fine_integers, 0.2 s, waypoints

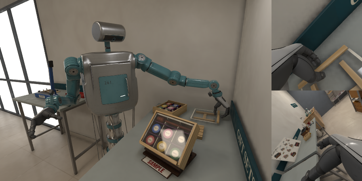R 349 -387 208, 90 41 -17, 35 -90 -27, 96, tips 15 -12 123, 21 106 124, 4 106 125. L 434 669 39, -21 -14 -97, -81 -53 26, 29, tips 15 -25 124, 21 -69 126, 4 -69 126. Base. Camera 1029 -245 499, -88 39 -26, 42 91 -5
34853,-38735,20755,-21046,-1575,-16782,9600,1502,-1200,12308,2122,10563,12425,404,10632,12533,43423,66919,3933,25627,-13740,-1765,2930,1515,-2464,12428,2146,-6902,12579,381,-6886,12554,0,0,0

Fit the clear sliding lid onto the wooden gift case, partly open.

34854,-38750,20770,-21044,-1573,-16783,9600,1500,-1198,12309,2123,10560,12426,403,10630,12534,43478,66913,3071,25752,-13765,-1707,2957,1532,-2499,12509,2143,-6863,12577,384,-6847,12550,7,-19,1
